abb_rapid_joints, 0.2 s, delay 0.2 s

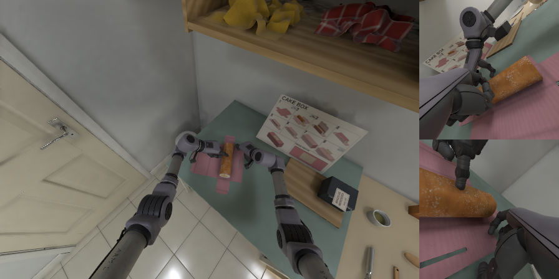R joints 23 10 65 -149 48 136, 627 -207 7, 16 -7 -98, 87 47 11, 33, tips 16 13 111, 24 79 112, 5 44 74, -11 40 66, -27 38 60. L joints 40 -7 35 -132 69 80, 595 -41 46, 12 -24 -96, -4 97 -25, 0, tips 32 -78 94, 26 -110 121, 5 -40 64, -11 -38 59, -27 -36 55. Torso joints 566. Base. Head 0 57. Camera 230 0 786, 54 0 -84, 0 -100 0
T_ROB_R: MoveAbsJ [22.7,10.3,64.7,-148.6,48.2,136.2], vmax, fine, tool0;
T_ROB_R: g_MoveTo 33.3;
T_ROB_R: Set_thumb [15.6,13.3,111.2];
T_ROB_R: Set_index [23.8,79.5,112.0];
T_ROB_R: Set_middle [5.0,43.5,74.2];
T_ROB_R: Set_ring [-11.3,40.0,66.1];
T_ROB_R: Set_little [-27.0,37.5,59.9];
T_ROB_L: MoveAbsJ [40.3,-7.2,34.7,-131.6,69.4,79.6], vmax, fine, tool0;
T_ROB_L: g_MoveTo 0.0;
T_ROB_L: Set_thumb [32.3,-77.7,94.1];
T_ROB_L: Set_index [26.5,-110.1,121.3];
T_ROB_L: Set_middle [5.0,-40.0,63.7];
T_ROB_L: Set_ring [-11.2,-37.6,58.9];
T_ROB_L: Set_little [-26.8,-36.0,54.6];
Set_torso [566.4];
Set_base [0.0,0.0,0.0];
Set_head [-0.1,57.3];

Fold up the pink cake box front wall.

T_ROB_R: MoveAbsJ [22.8,9.0,64.3,-150.1,47.7,136.7], vmax, fine, tool0;
T_ROB_R: g_MoveTo 32.9;
T_ROB_R: Set_thumb [15.4,13.2,110.4];
T_ROB_R: Set_index [23.7,79.5,111.9];
T_ROB_R: Set_middle [5.0,43.5,73.6];
T_ROB_R: Set_ring [-11.3,40.0,65.5];
T_ROB_R: Set_little [-27.0,37.5,60.0];
T_ROB_L: MoveAbsJ [40.0,-7.3,35.0,-133.3,69.2,80.1], vmax, fine, tool0;
T_ROB_L: Set_thumb [32.6,-78.0,94.6];
T_ROB_L: Set_index [25.5,-98.8,124.6];
T_ROB_L: Set_ring [-11.4,-37.7,58.8];
T_ROB_L: Set_little [-26.9,-35.9,55.0];
Set_base [0.2,0.0,0.0];
